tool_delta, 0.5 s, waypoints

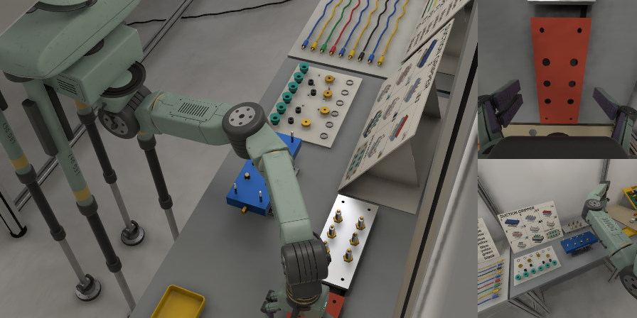R 42 1127 530, -1 100 1, 91 1 -41, 118. Base. Camera 2029, -6 75 66, 100 8 0

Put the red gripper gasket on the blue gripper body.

R496504512499500500500 B500500500
